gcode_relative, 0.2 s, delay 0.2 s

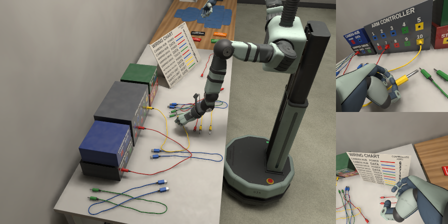R 479 -310 1158, -11 84 -53, 65 -35 -68, 14, tips 14 20 90, 14 58 91, 5 37 62, -8 34 56. L 525 356 833, 33 -37 -87, -75 -67 0, 0, tips 14 -29 91, 17 -43 92, 6 -37 54, -8 -34 49. Base. Camera 339 1475 1867, 17 -74 -65, -98 -21 -1

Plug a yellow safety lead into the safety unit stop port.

T2 G91 G1 X-0.1 Y-0.6 Z0.1 A0.0 B0.0 C0.0 S0.1
T2 M100 (ring) 0.0 -0.7 -1.0
